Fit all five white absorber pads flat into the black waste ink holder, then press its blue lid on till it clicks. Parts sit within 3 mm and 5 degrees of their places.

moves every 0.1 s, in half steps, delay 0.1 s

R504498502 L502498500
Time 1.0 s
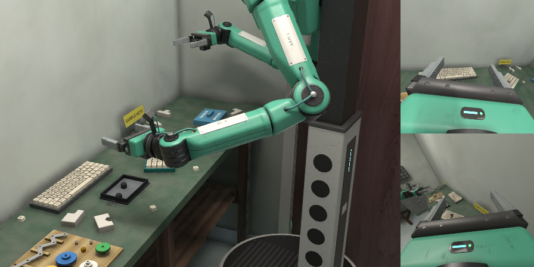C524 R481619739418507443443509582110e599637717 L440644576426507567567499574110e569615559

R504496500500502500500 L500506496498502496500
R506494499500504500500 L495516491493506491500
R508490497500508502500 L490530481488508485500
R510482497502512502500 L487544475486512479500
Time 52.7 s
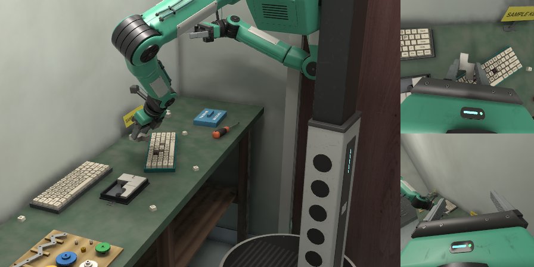C524 R483607735410502457457503590110e611637719 L442677647455582537563500578039e460573558

L490498394500488502500
L490498394500486500500
L490498394500486500500
L490498394500486500500
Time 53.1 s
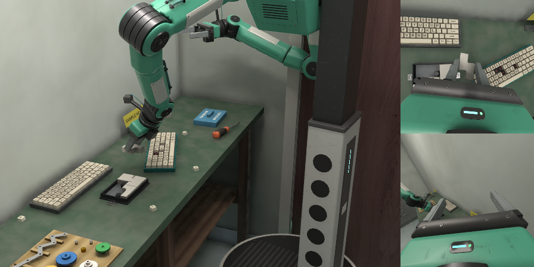C524 R483607735410502457457503590110e611637720 L439677623452581532555499584039e467564545

L490500394500486500500
L490504394498486500500
L489510399498488500500
L490518415500490500500
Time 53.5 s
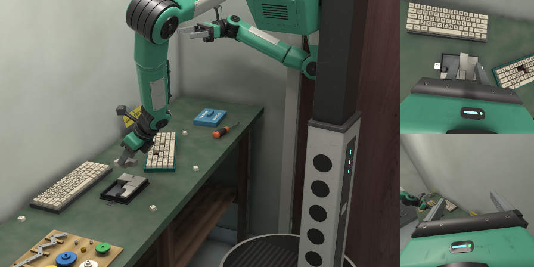C524 R483607735410502457457503590110e611637720 L437678599449582527546500589039e473555537

L494524430500490500500
L500524460
L502522486500496500500
L502512498
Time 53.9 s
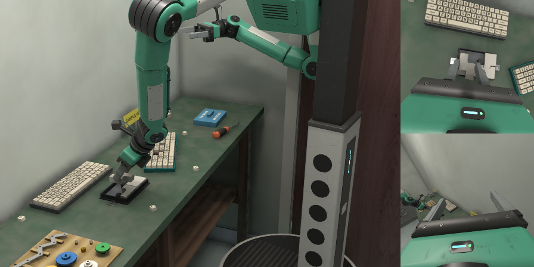C524 R483607735410502457457503590110e611637720 L435683587448582524541499591039e474554535

hold
hold
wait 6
L498500502
L492502505
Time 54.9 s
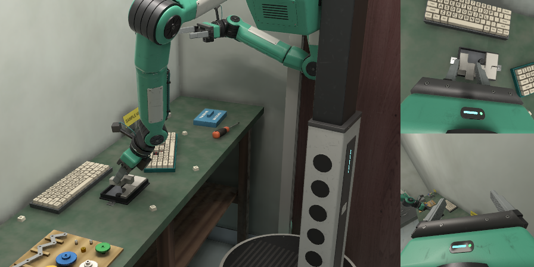C524 R483607735410502457457503590110e611637720 L435685587447582524540499592039e474555536

L485506508498502502500
L479510508
L477514509
L479514508
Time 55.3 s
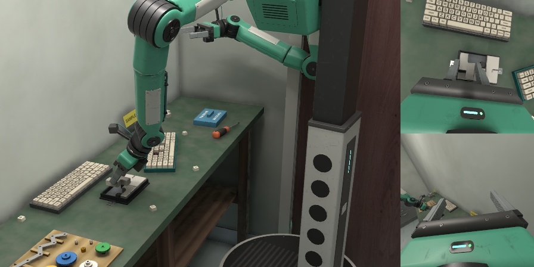C524 R483607735410502457457503590110e611637720 L431686588447581524541500591039e473557537

L489516505500502500500
L496516502e489514513
L502514500
L502510502
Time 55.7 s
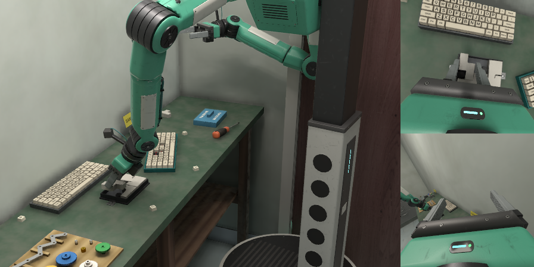C524 R483607735410502457457503590110e611637720 L428691589447582524542500591039e472561540

L504508502
L504506500
L504508500
L504510500
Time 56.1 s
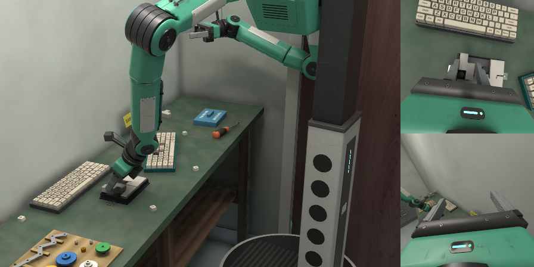C524 R483607735410502457457503590110e611637720 L428693589447581524542500591039e471563541

L504510500500502502500
L502506500500504502500
L502502500
hold
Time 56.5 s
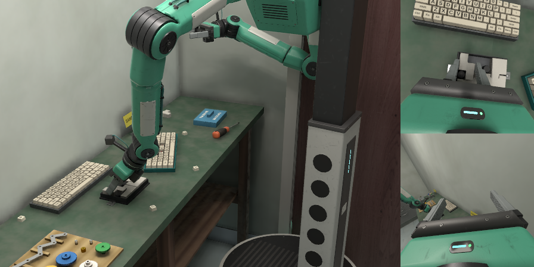C524 R483607735410502457457503590110e611637720 L428695589447581525543500590039e471565542

hold
hold
L502498500500500500512
hold
hold
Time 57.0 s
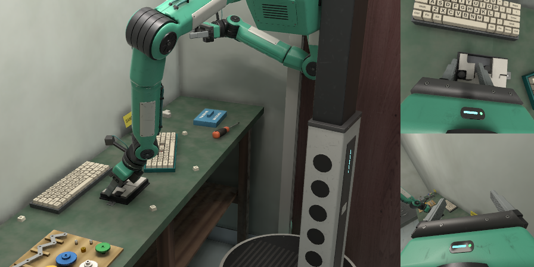C524 R483607735410502457457503590110e611637720 L428696589447581525543500590051e471565542

hold
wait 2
L502482500
L502464502
L503444512
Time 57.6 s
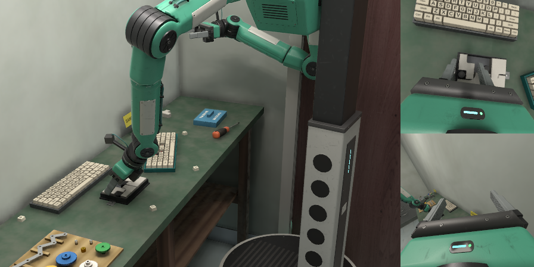C524 R483607735410502457457503590110e611637720 L428693589447581525543500590051e471564541

L507434527500502500500
L512436553
L515444581500504502505
L517462597
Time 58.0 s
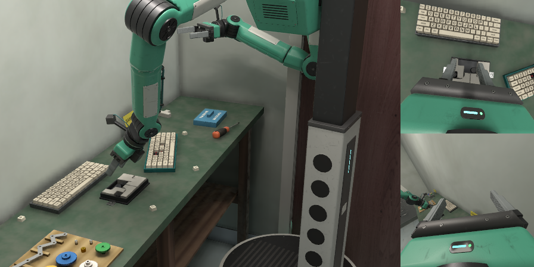C524 R483607735410502457457503590110e611637720 L430680598447581526544500590051e472556538

L520478602500502502500
L520488606502504502500
L520494606
L520498606500502500500
